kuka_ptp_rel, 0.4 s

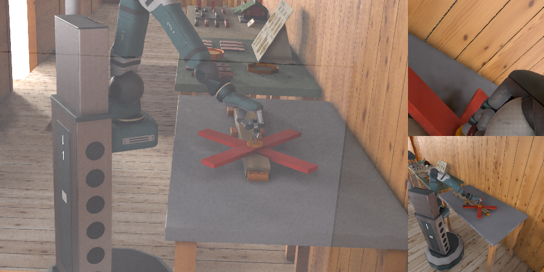R joints 64 1 135 -13 0, 288 -434 897, 14 -29 -95, 41 -85 33, 0, tips 21 44 80, 18 46 124, 6 44 74. Torso joints 471. Base. Camera -757 -1937 1509, 47 82 -32, 87 -49 5

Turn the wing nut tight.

PTP_REL {A1 2.14, A2 3.11, A3 -3.86, A4 0.98, A5 -0.18}
SET_index({index_x 1.3, index_y -2.4, index_z -0.3})
